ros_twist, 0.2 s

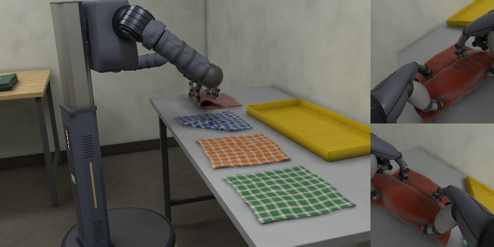R 513 -10 43, 15 18 -97, 96 -25 10, 65, tips 15 7 124, 23 90 125, 6 84 125, -10 40 66, -22 39 59. L 559 110 43, 0 -23 -97, -89 44 -10, 60, tips 15 -8 125, 24 -82 125, 6 -84 125, -10 -40 66, -21 -39 60. Base. Camera -541 -1517 530, 50 81 -32, 85 -53 -4

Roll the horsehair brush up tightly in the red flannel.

right_twist: {linear: {x: 0.003, y: -0.003, z: -0.006}, angular: {x: 0.00, y: 0.00, z: 0.00}}
right_gripper: {position: 0.040}
right_thumb: {thumb_x: 0.001, thumb_y: 0.036, thumb_z: 0.002}
right_index: {index_x: -0.004, index_y: -0.035, index_z: 0.000}
right_middle: {middle_x: 0.000, middle_y: -0.034, middle_z: 0.000}
right_ring: {ring_x: 0.000, ring_y: 0.000, ring_z: 0.000}
right_little: {little_x: 0.000, little_y: 0.000, little_z: 0.000}
left_twist: {linear: {x: 0.002, y: 0.002, z: -0.004}, angular: {x: 0.00, y: 0.00, z: 0.00}}
left_gripper: {position: 0.039}
left_thumb: {thumb_x: 0.000, thumb_y: -0.017, thumb_z: 0.000}
left_index: {index_x: 0.000, index_y: 0.030, index_z: 0.001}
left_middle: {middle_x: 0.000, middle_y: 0.034, middle_z: 0.000}
left_ring: {ring_x: 0.000, ring_y: 0.000, ring_z: 0.000}
left_little: {little_x: 0.000, little_y: 0.000, little_z: 0.000}
cmd_vel: {linear: {x: 0.000, y: 0.000}, angular: {z: 0.00}}
